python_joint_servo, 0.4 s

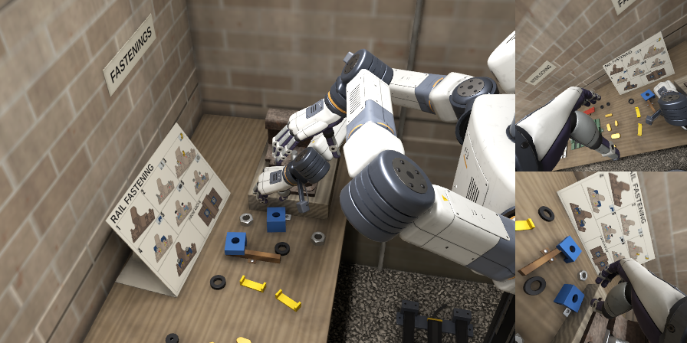R joints 62 53 -87 112 23 -83 61, 538 -290 156, -1 -42 -91, 100 -2 0, 30, tips 15 24 124, 24 69 126, 6 70 125, -10 40 66, -21 40 59. L joints 126 10 -91 105 -92 89 -85, 446 -69 503, 0 0 -100, -100 0 0, 96, tips 15 12 123, 21 -106 124, 4 -106 125, -13 -107 122, -28 -104 102. Torso joints 810. Base. Camera 458 796 1223, 8 -74 -66, -100 -6 -6
right.servo_j([1.088, 0.919, -1.516, 1.952, 0.403, -1.450, 1.063])
right.gripper.move(0.030)
right.move_thumb(0.015, 0.024, 0.124)
right.move_index(0.024, 0.069, 0.126)
right.move_middle(0.006, 0.070, 0.125)
right.move_ring(-0.010, 0.040, 0.066)
right.move_little(-0.021, 0.040, 0.059)
left.servo_j([2.193, 0.182, -1.587, 1.839, -1.599, 1.558, -1.484])
left.gripper.move(0.096)
left.move_thumb(0.015, 0.012, 0.123)
left.move_index(0.021, -0.106, 0.124)
left.move_middle(0.004, -0.106, 0.125)
left.move_ring(-0.013, -0.107, 0.122)
left.move_little(-0.028, -0.104, 0.102)
torso.move(0.810)
base.move(0.000, 0.000, 0.000)

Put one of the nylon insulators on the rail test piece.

right.servo_j([1.052, 0.479, -1.550, 1.597, 0.361, -1.685, 1.233])
right.gripper.move(0.031)
right.move_index(0.024, 0.070, 0.125)
right.move_ring(-0.010, 0.041, 0.066)
right.move_little(-0.022, 0.040, 0.058)
left.servo_j([2.191, 0.183, -1.589, 1.843, -1.602, 1.556, -1.480])
torso.move(0.811)
